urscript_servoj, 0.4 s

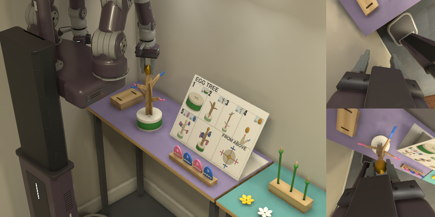R joints -24 34 36 86 0 22 -5, 418 -26 1069, 1 0 -100, 49 -87 0, 32. L joints 14 20 36 129 2 -5 -64, 274 243 1091, 1 0 -100, -76 -66 -1, 61. Torso joints 952. Base. Camera -990 -1382 2130, 62 56 -54, 67 -74 0
servoj([-0.4247, 0.6003, 0.6309, 1.5039, -0.0021, 0.3924, -0.0887]) # right
rq_move(167) # right
servoj([0.2400, 0.3433, 0.6228, 2.2474, 0.0283, -0.0791, -1.1247]) # left
rq_move(89) # left
set_torso([0.952])
set_base([0.000, 0.000, 0.0000])

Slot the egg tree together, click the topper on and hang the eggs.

servoj([-0.4272, 0.5916, 0.6345, 1.5127, -0.0049, 0.3882, -0.0837]) # right
rq_move(195) # right
servoj([0.2410, 0.3385, 0.6222, 2.2519, 0.0271, -0.0791, -1.1245]) # left
